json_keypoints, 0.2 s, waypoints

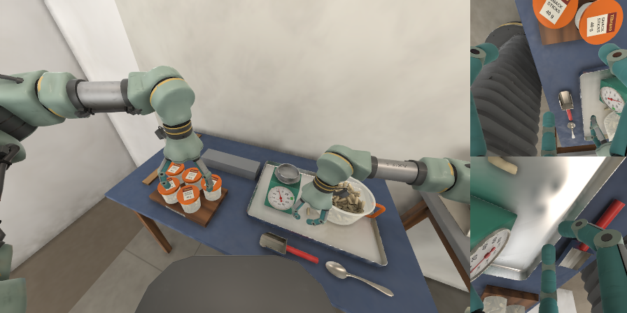R 393 -240 859, -7 11 -99, -91 40 11, 90, tips 0 -117 122, 18 11 147, -18 10 147. L 420 126 1029, 0 0 -100, 100 -9 0, 119, tips 0 68 147, 59 -33 147, -59 -34 147. Base. Head 0 40. Camera 111 0 1369, 76 0 -65, 0 -100 0
{"right": {"points": [401.4, -253.0, 978.5, 443.2, -262.3, 853.6, 343.1, -218.2, 865.3], "thumb": [0.0, -117.3, 122.1], "index": [18.2, 10.6, 146.7], "middle": [-17.9, 10.2, 146.8]}, "left": {"points": [420.7, 126.5, 1148.9, 489.8, 120.1, 1028.8, 351.1, 132.6, 1029.1], "thumb": [0.0, 67.6, 146.6], "index": [58.8, -33.4, 146.7], "middle": [-58.8, -33.6, 146.5]}, "base": [0.0, 0.0, 0.000], "head": [0.000, 0.699]}

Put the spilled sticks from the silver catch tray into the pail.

{"right": {"points": [410.4, -263.6, 966.4, 475.3, -280.2, 852.6, 371.3, -245.9, 841.5], "thumb": [0.0, -117.4, 122.1], "index": [18.3, 10.6, 146.6], "middle": [-17.7, 10.8, 146.6]}, "left": {"points": [420.7, 126.1, 1149.0, 490.1, 119.7, 1028.9, 350.9, 132.3, 1029.2], "thumb": [0.0, 67.8, 146.6], "index": [59.0, -33.7, 146.6], "middle": [-59.1, -33.9, 146.5]}, "head": [0.001, 0.699]}
